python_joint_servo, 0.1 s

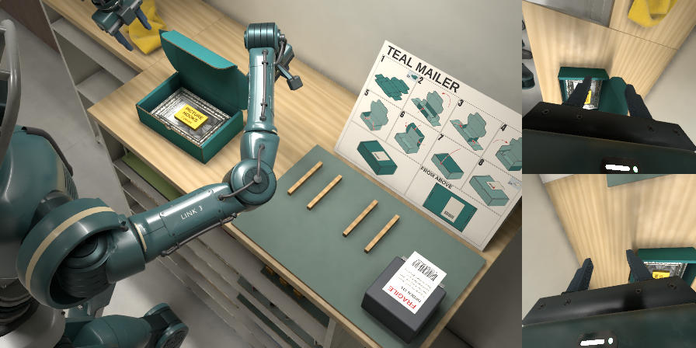R joints 81 18 -60 64 62 -92 124, 644 -116 180, 32 11 -94, -94 -7 -33, 60. L joints 106 53 -99 98 -89 76 -44, 536 247 192, 31 -10 -95, 95 3 31, 60. Torso joints 341. Base. Camera -59 -721 1124, 42 40 -81, 67 -74 -1
right.servo_j([1.413, 0.311, -1.044, 1.120, 1.083, -1.598, 2.159])
right.gripper.move(0.060)
left.servo_j([1.855, 0.924, -1.721, 1.712, -1.545, 1.328, -0.765])
left.gripper.move(0.060)
torso.move(0.341)
base.move(0.000, 0.000, 0.000)

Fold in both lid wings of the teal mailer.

right.servo_j([1.426, 0.278, -1.046, 1.071, 1.071, -1.584, 2.155])
left.servo_j([1.814, 0.866, -1.712, 1.537, -1.547, 1.297, -0.891])
